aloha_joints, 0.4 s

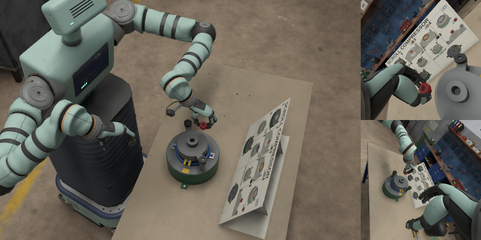R joints 71 83 -15 114 142 -106 39, 435 -242 381, 0 0 -100, 64 77 0, 55, tips 12 5 105, 18 72 105, 3 73 106. L joints 88 41 -64 108 96 -131 145, 534 69 182, 0 1 -100, -94 -35 -1, 21, tips 12 -21 104, 18 -55 105, 4 -55 105. Torso joints 191. Base. Camera 980 -699 1367, -35 50 -79, 84 54 -4
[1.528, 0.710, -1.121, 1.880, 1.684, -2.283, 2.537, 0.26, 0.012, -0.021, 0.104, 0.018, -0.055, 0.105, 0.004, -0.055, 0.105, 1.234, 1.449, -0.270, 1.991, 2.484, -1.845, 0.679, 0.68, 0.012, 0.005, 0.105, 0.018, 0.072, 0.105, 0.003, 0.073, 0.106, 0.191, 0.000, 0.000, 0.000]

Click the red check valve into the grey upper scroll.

[1.618, 0.567, -1.195, 1.800, 1.734, -2.306, 2.653, 0.07, 0.013, -0.034, 0.100, 0.017, -0.046, 0.102, 0.004, -0.051, 0.103, 1.236, 1.448, -0.271, 1.992, 2.483, -1.845, 0.681, 0.68, 0.012, 0.006, 0.105, 0.018, 0.073, 0.105, 0.003, 0.073, 0.106, 0.191, 0.000, 0.000, 0.000]
